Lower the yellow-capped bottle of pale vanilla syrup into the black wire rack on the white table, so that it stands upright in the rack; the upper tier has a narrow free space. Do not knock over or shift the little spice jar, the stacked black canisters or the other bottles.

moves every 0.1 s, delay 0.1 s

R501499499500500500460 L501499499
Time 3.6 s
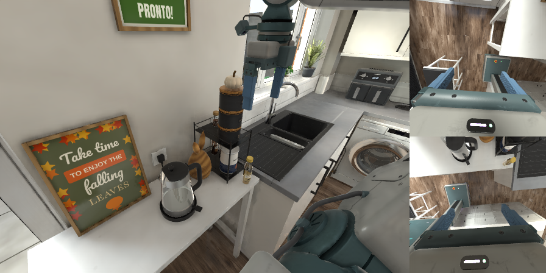C531 R537540349500600500574500567110e614495303 L365593236500600500574500567110e391482170

R501503502501501499460
R502509507503503498460
R502518515506506497460
R503527523508509496475
R504535530511512495500
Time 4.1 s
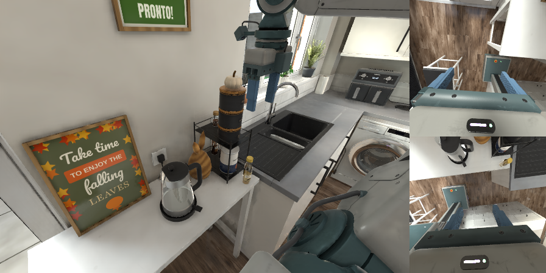C531 R537545353503600505578494563062e615498307 L365593236500600500574500567110e391482170

R504540534513514494500
R505543535514515493500
R505543535515515493500
R505543535515515494500 L500499498
R505543535515514494500
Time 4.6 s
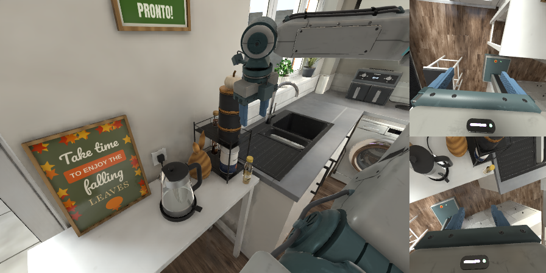C531 R539563368516596522587476542062e614508321 L365593236500600500574500567110e391482170

R506544535516514495500
R508545535516514496500
R509545534517515497500
R511545534517515498500
R512545533517514498500
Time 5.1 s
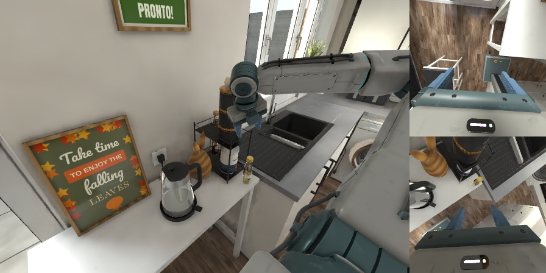C531 R541581382526589537592465519062e613520333 L365593236500600500574500567110e391482170

R513544532517513499500
R513543530518513500500
R514542529519512501500
R516540528519512502500
R517539527519511503500
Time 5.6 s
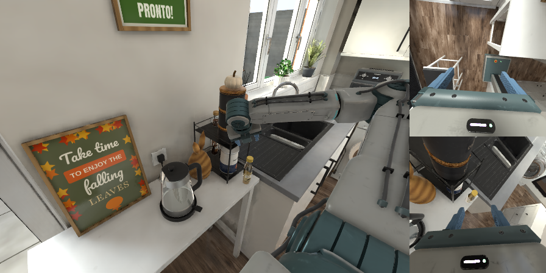C531 R546600395535578552593463492062e613539342 L365593236500600500574500567110e391482169

R516536525519510504500
R516534524519509505500
R516530523519509506500
R516528521520509506500e507559489
R515525520520508506500
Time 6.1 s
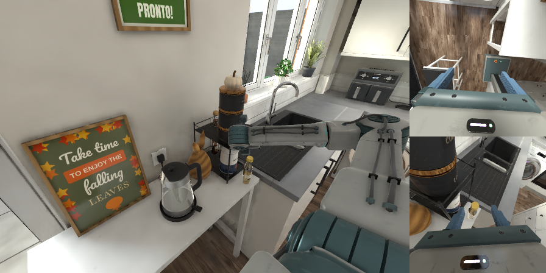C531 R553616408539563567592477468062e616565342 L365593236500600500574500567110e391482169

R515524519520508506500
R514522518519508506500
R513520516518508506500
R511516513515507505500
R509512510512505503500
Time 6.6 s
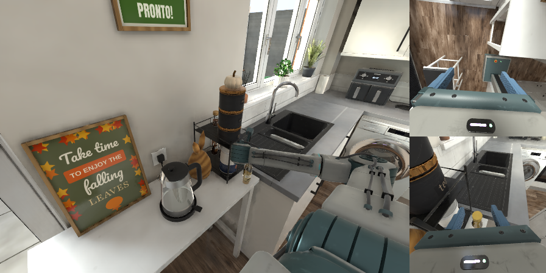C531 R558626416543547577588495453062e616593334 L365593236500600500574500567110e391482169

R505507506509503502500
hold
hold
hold
hold
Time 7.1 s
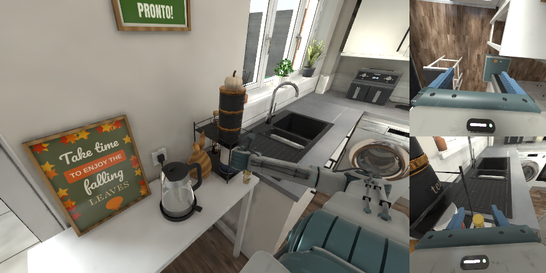C531 R560628418544542579587500451062e615599332 L365593236500600500574500567110e391482170

hold
hold
R501497497
hold
hold
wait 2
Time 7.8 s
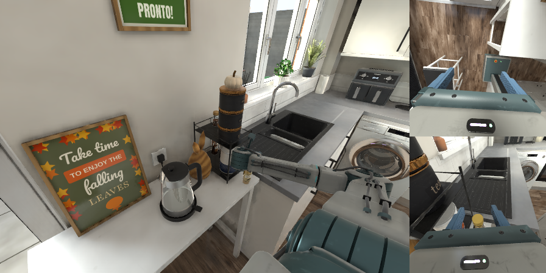C531 R560628417544542579587500451062e616598332 L365593236500600500574500567110e391482170

R501501500500496500500
R501505502500492500500
R502514506500490500500
R503523509499490500500
R505529512499493500500
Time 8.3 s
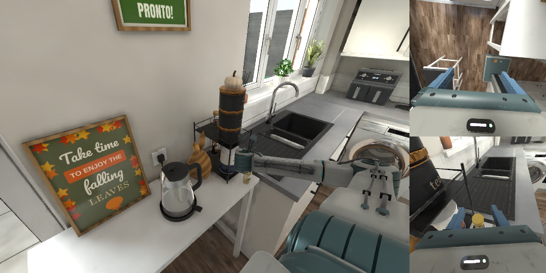C531 R560632419537542583591500460062e619590333 L365593236500600500574500567110e391482170

R506530512
R505526510500498500500
R503519507
R501510503
hold
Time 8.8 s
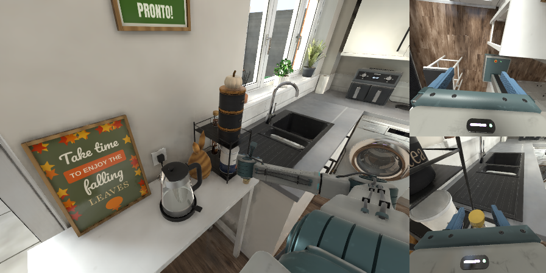C531 R562643424534542584593500463062e617602327 L365593236500600500574500567110e391482169

hold
hold
hold
R500498499500500500460
R500498499500500500460
R500498499500500500460
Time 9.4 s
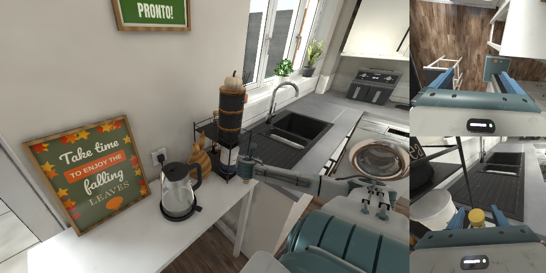C531 R562643424534542584593500463062e617603327 L365593236500600500574500567110e391482170

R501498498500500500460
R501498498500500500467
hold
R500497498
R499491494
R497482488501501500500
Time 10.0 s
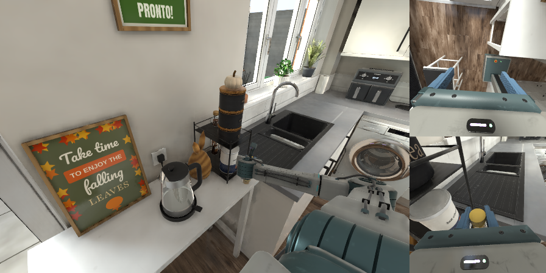C531 R562643423534543584593500463031e617601328 L365593236500600500574500567110e391482170

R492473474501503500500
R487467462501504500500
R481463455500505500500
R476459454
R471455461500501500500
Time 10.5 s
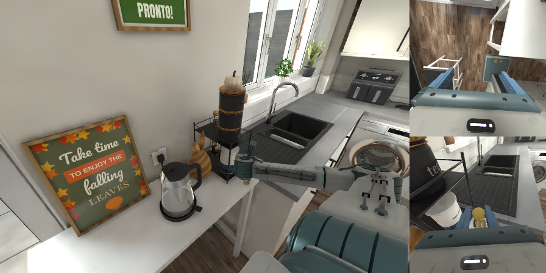C531 R557631412537542583591500459032e618593331 L365593236500600500574500567110e391482170

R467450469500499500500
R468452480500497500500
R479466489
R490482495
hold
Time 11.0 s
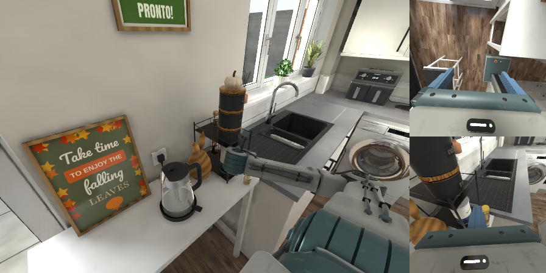C531 R545614402535543583592500461000e612603333 L365593236500600500574500567110e391482170

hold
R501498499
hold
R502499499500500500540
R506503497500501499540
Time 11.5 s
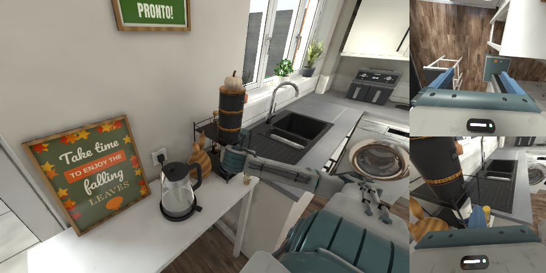C531 R545614401535542584592500461000e612603333 L365593236500600500574500567110e391482170

R512509497501503499540
R520518501501505499540
R526524507500507499540
R528528514500507500530
R525528519500507501500
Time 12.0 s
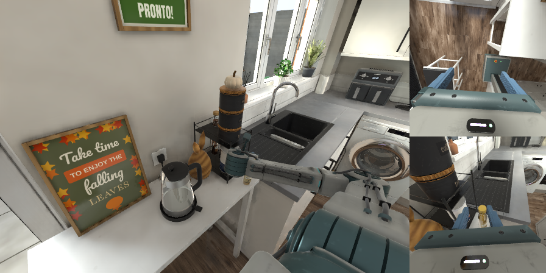C531 R551620403541541582590499456060e616599332 L365593236500600500574500567110e391482170

R520524520500505501500
R514518516500503501500
R508509509
R503503503
R501499500
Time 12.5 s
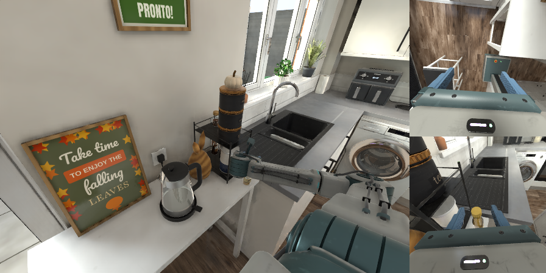C531 R558629409545542579587500451062e616600330 L365593236500600500574500567110e391482169

hold
hold
hold
R502504505499497501500
R504509511499494501500
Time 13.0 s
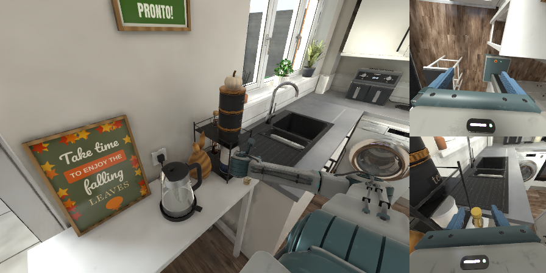C531 R558629410544542579587500452062e616600330 L365593236500600500574500567110e391482170

R506516517500492500500
R507521520500491500500
R507525521500492500500
R507525520500494501500
R506522515500496501500
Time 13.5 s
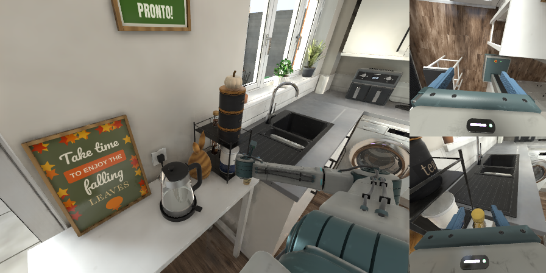C531 R560637418536542583592500461062e619595330 L365593236500600500574500567110e391482170

R504516510
R503508505
R501503501
hold
hold
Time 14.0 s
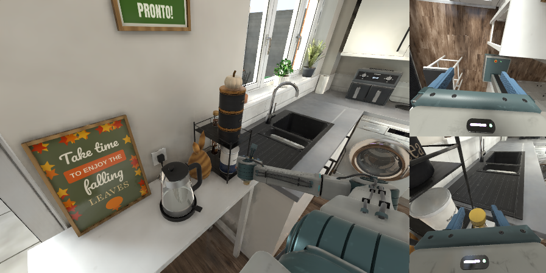C531 R562643422533543584593501463062e618601327 L365593236500600500574500567110e391482170

hold
R500498499500500500460
R500498499500500500460
R500498499500500500460
hold
R501498498500500500460
hold
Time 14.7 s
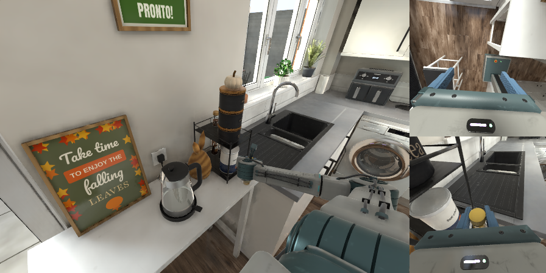C531 R561643422533543584593501463031e618601327 L365593236500600500574500567110e391482170

R500494496
R498486492500501499500
R494477483500502499500
R488469471501504499500
R481462462501504499500
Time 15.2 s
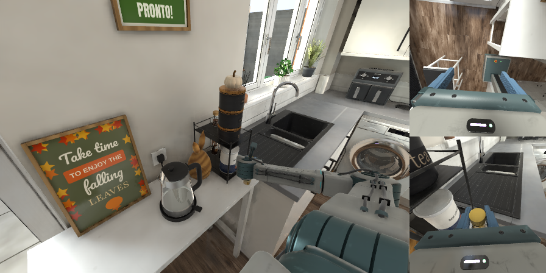C532 R560639419534543584592500462031e618597328 L365593236500600500574500567110e391482169

R476457457500504500500
R471452460
R468449467500500500500
R466446476501498500500
R465443486501495500500
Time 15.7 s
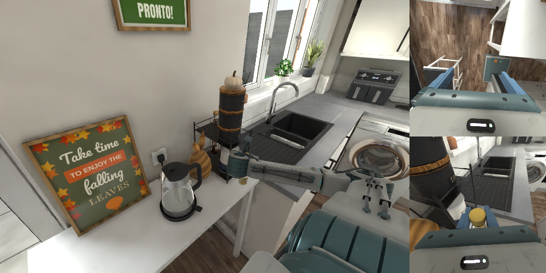C531 R549621404537543582591499459031e616598331 L365593236500600500574500567110e391482170

R464441494501493500500
R464440502501490500500
R463441509501489500500
R464442515501488500500
R463444519501489500500
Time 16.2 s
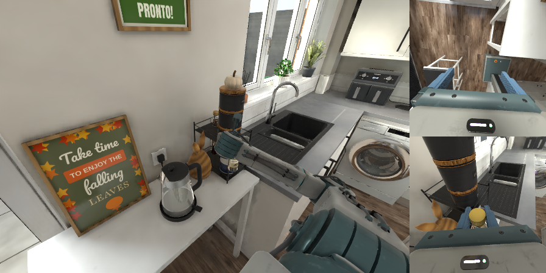C531 R532595404526543586596499472031e596614340 L365593236500600500574500567110e391482170

R463444521501489500500
R463447522501491500500
R464449522501493500500
R468457520
R473466516
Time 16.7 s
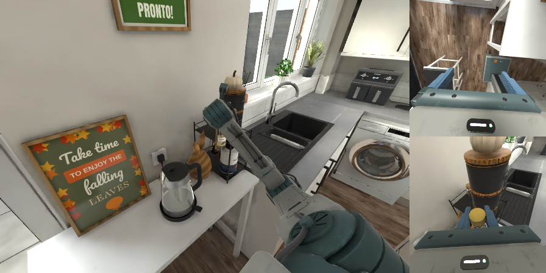C531 R519576413516543589599499483031e570620349 L365593236500600500574500567110e392482169

R482477511
R491487505
hold
hold
hold
